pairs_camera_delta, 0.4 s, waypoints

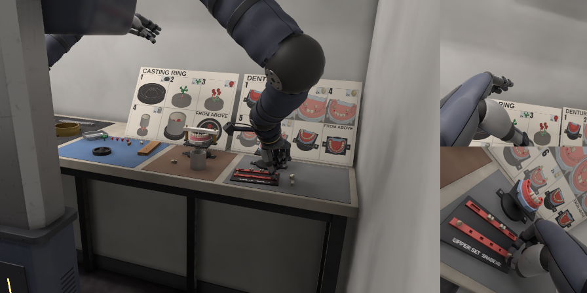R 154 82 1014, 15 95 26, 29 -29 91, 0, tips 15 39 124, 16 56 125, 7 43 69, -10 40 61, -21 40 56. L -222 -381 1193, 79 49 35, 1 57 -82, 96, tips 15 12 123, 21 -106 124, 4 -106 125, -13 -107 122, -28 -104 102. Base. Camera 410, 3 -95 -31

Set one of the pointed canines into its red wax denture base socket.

R: position x=+0 y=-8 z=-3 rotation rx=-0.1 ry=+0.0 rz=+0.0 grip=+1 thumb thumb_x=+0 thumb_y=+3 thumb_z=-1 index index_x=+0 index_y=-4 index_z=-1 middle middle_x=+0 middle_y=+0 middle_z=+0 ring ring_x=+0 ring_y=+0 ring_z=+0 little little_x=+0 little_y=+0 little_z=+0 | base forward=+0 left=+0 turn_left=+0.0
